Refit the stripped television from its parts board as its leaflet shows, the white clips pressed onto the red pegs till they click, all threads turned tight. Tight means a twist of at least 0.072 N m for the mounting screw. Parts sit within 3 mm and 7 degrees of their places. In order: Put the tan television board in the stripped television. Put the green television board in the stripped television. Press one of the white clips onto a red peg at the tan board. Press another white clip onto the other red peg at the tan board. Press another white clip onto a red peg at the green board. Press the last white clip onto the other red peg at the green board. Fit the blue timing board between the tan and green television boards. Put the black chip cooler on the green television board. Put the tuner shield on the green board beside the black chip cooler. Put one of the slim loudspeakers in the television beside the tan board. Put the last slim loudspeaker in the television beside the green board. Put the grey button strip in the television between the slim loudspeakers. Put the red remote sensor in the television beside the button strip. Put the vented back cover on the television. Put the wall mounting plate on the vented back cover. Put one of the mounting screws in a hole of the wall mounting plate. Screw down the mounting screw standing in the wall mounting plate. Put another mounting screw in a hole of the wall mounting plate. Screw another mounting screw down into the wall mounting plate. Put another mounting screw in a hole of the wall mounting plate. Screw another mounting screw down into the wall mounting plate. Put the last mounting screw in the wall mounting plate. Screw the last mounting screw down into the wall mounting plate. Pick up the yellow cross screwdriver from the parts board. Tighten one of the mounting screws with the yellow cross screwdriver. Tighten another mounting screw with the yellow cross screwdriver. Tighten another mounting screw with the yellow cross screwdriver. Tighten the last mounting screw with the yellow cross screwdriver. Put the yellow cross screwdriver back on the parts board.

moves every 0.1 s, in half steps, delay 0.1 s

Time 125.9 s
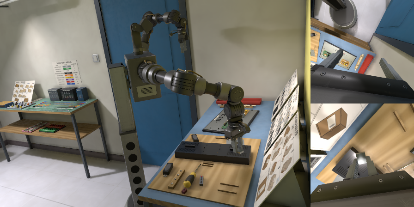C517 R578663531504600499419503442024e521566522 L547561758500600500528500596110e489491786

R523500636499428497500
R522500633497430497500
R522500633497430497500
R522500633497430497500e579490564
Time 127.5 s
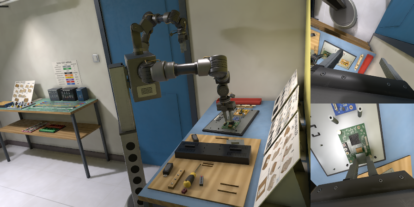C517 R595669634512599500581490442024e573566584 L547561759500600500528500596110e489491786

R499514497
R499506497
hold
R500500500
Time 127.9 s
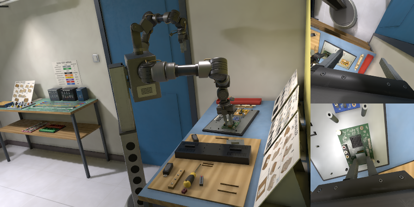C517 R596674634513599501582489444024e573569586 L547561758500600500528500596110e489491786

hold
hold
hold
R500502500
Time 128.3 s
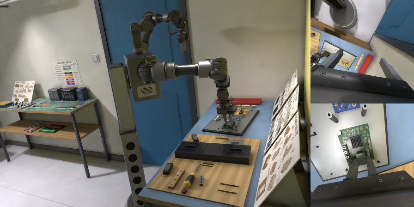C517 R596674634513599500582489444024e573569586 L547561758500600500528500596110e489491786

R499506502
R499510502
R499512502
R502508501
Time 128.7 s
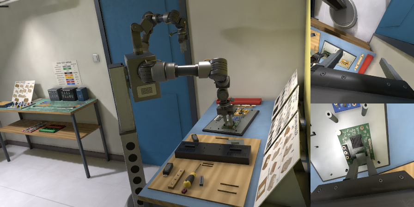C517 R596675635513599500582489444024e573570586 L547561758500600500528500596110e489491786

R504504502
R506500501
hold
R504500502500500504500
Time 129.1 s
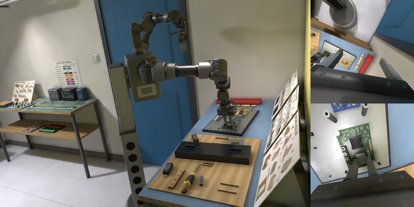C517 R596676635513599500582489444024e573571587 L547561758500600500528500596110e489491786

R504500502500500511500
R502502501500500515500
R502502501500500515500
R502504501500500511500
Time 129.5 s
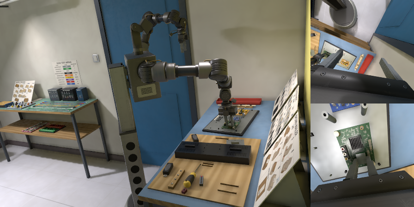C517 R597676635506600500583495444024e573571589 L547561758500600500528500596110e489491786

R500506500499500506500
R499508502
R497510501499502502500
hold
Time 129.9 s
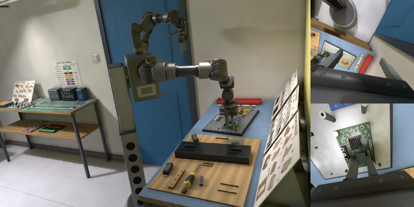C517 R597677635500600500583500444024e574572590 L547561758500600500528500596110e489491786

R498504499500500500500
hold
hold
R500500500
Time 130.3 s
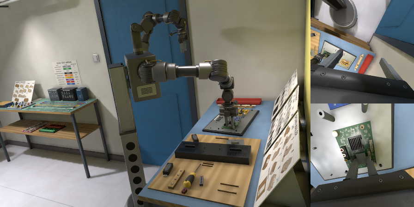C517 R596678635500600500583500444024e574573590 L547561758500600500528500596110e489491786

hold
R500500500500500500510
R500500500500500500509
hold
hold
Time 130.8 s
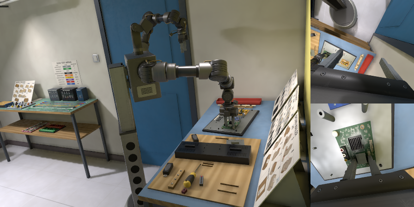C517 R596678635500600500583500444034e574573591 L547561758500600500528500596110e489491786

hold
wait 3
R500474500
R496446500500498500500
R476424505500486500500
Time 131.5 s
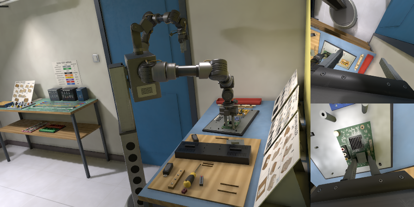C517 R596675635500600500583500444033e574572590 L547561758500600500528500596110e489491786

R453424508500472500500
R443446513500466500500
R448476510499470502500
R467496506499480502500
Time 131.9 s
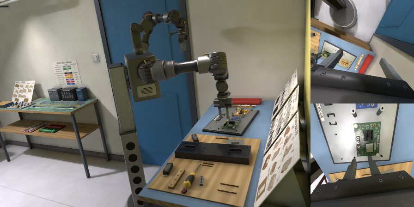C517 R587662637501600500592499460033e573562586 L547561758500600500528500596110e489491786

hold
hold
R500500500
B500500499
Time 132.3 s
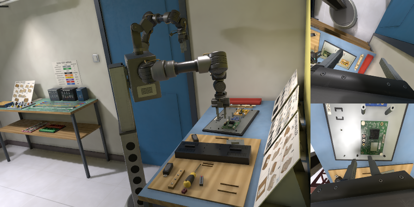C517 R585662637500600500594500465033e573561587 L547561758500600500528500596110e489491786

B500500491
B500500475
B500500458
R501502494 L503500493 B500500444
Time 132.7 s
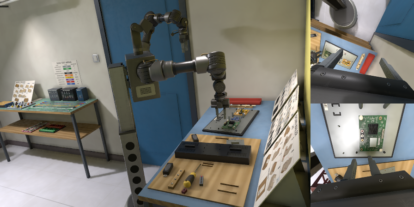C517 R583662632500600500592500461033e571561583 L551561754500600500533500595110e493491785

B500500435
R498500495 L501498494 B500500432
B500500435
B500500442
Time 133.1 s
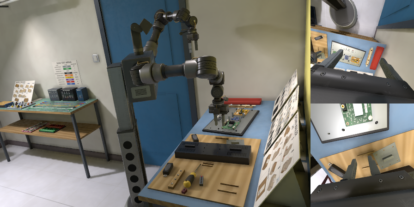C517 R574662607500600500583500445033e553561563 L565561733500600500550500587110e513491776

L498500504 B500500456
R501500503 B500500473
L500500504 B500500489
R502500505 L499500508
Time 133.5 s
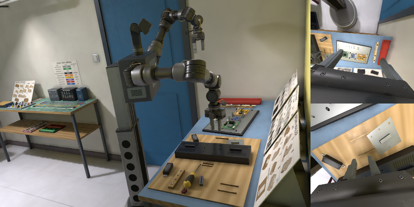C517 R566662594500600500576500436033e538561550 L572561720500600500559500581110e527491766

hold
hold
hold
R499500497 L500500496
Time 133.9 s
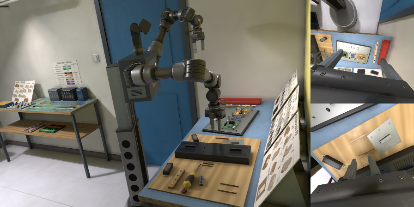C517 R566662595500600500576500436033e538561551 L572561721500600500559500581110e527491767

hold
hold
hold
R479500513500486500503
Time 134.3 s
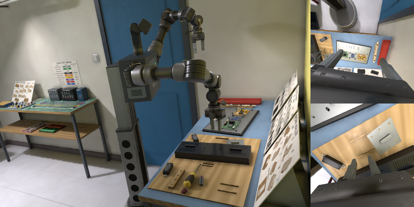C517 R566662594500600500577500436033e538561551 L572561721500600500559500581110e527491767

R458500528500470500510
R431500545500452500500
R415498557500442500507
R404498563500434500500
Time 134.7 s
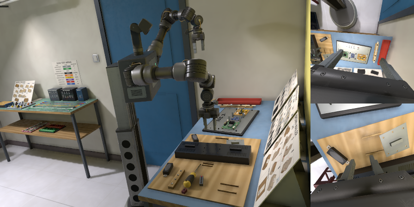C517 R556662601500600500590500456050e539561552 L572561721500600500559500581110e527491767

R404504563500434500503
R419524548500446500500e525524548
R441544531499460502500e518540540
R468550515501478503500e509544519
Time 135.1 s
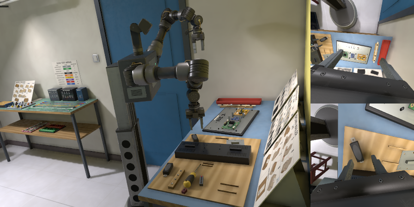C517 R538665613501600500600499497053e543563560 L571561721500600500559500581110e527491767

R487544505
R498528499
R500512500
hold
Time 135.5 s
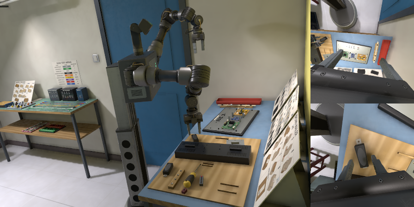C517 R536673614500600500600500504053e545571563 L572561721500600500559500581110e527491767

hold
R500500500
hold
hold
R500518500500500500488
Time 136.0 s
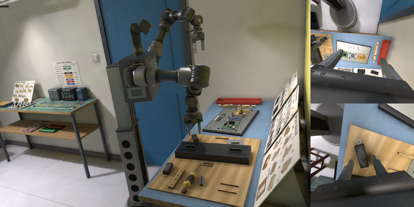C517 R536673614500600500600500504053e545571563 L572561721500600500559500581110e527491767

R500534500500500500487
R498538499
R500530500
R500518500
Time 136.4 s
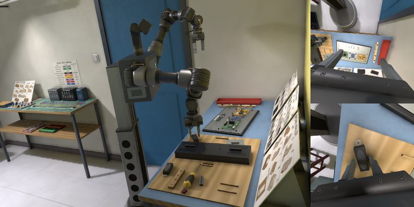C517 R536678614500600500600500504040e544576563 L572561721500600500559500581110e527491767

hold
hold
R498500499498500499479
hold
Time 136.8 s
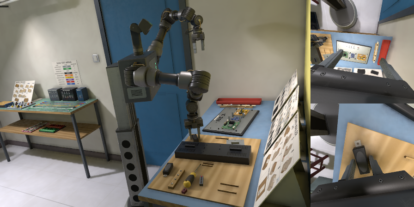C517 R536681614500600500600500504040e544578563 L572561721500600500559500581110e527491767

R500500500
hold
hold
hold
R500466500
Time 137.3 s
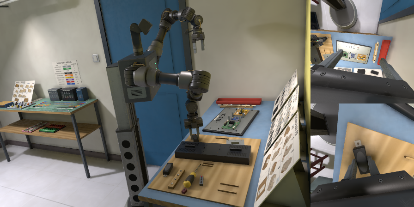C517 R535681614500600499600500504031e544578564 L572561721500600500559500581110e527491767

R503432499500502500500
R518404493500510500500
R536402476500524500500e486408470
R544434438500544500500e465430433
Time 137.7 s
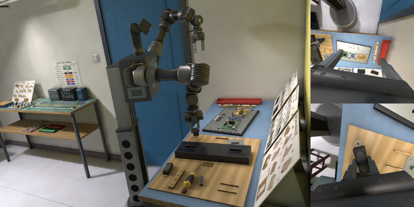C517 R538667613500600500600500499031e544568562 L572561721500600500559500581110e527491767

R539474403502560501500e445468405
R522498401502556501500
R507502423500540500500
R499500461498520499500
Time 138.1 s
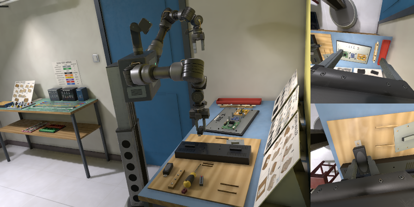C517 R544661595500600501593501463031e535559546 L572561720500600500559500581110e527491767

R500498489
hold
hold
hold
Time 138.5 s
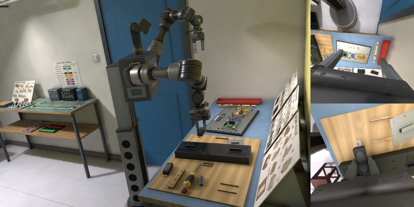C517 R544661592500600500591500458031e532559542 L572561721500600500559500581110e527491767

hold
hold
hold
R499500502
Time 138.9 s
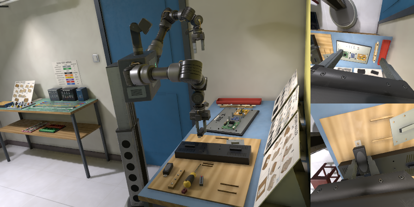C517 R544661592500600500591500458031e532559542 L572561720500600500559500581110e527491767

R500500500
hold
hold
B500500502
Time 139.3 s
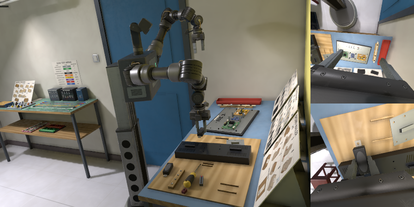C517 R544661592500600500591500458031e532559542 L572561721500600500559500581110e527491767

B500500507
B500500515
B500500525
L498500504 B500500533
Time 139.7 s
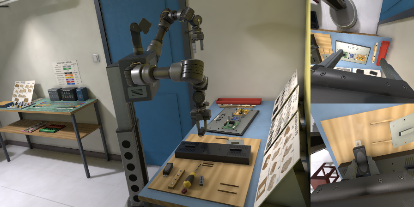C517 R546661595500600500592500460031e534559544 L570561724500600500557500582110e525491768

B500500541
R501498503 B500500548
L499500502 B500500555
B500500561
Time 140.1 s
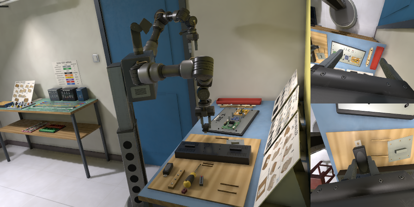C517 R555661607500600500596500472031e548559554 L562561738500600500546500589110e513491776

R499500502 B500500566
B500500572
L497500501 B500500577
B500500580
